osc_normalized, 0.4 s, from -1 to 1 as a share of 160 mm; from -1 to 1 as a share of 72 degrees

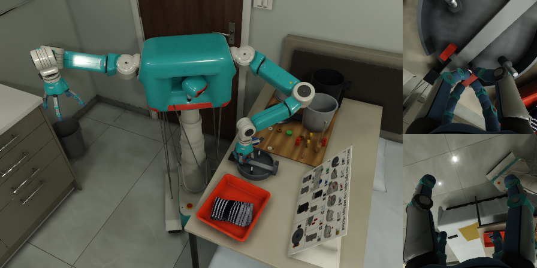R 320 -495 450, 0 0 -100, 0 100 0, 126, tips 0 -73 123, 72 0 123, 0 72 123, -72 0 123. L 336 236 51, 0 -1 -100, 50 87 -1, 25, tips 0 18 123, 10 0 124, 0 -21 123, -11 0 123. Base. Camera 1357 -8 1239, -72 3 -70, 8 100 -3

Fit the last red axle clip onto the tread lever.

[0.000, 0.000, 0.000, 0.000, 0.000, 0.000, -1.00, 0.000, 0.000, 0.000, 0.000, 0.000, 0.000, 0.000, 0.000, 0.000, 0.000, 0.000, 0.000, 0.002, 0.014, -0.024, 0.000, 0.000, 0.008, 0.84, 0.000, 0.000, 0.000, 0.000, 0.000, 0.000, 0.000, 0.000, 0.000, 0.000, 0.000, 0.000, 0.000, 0.000, 0.000]
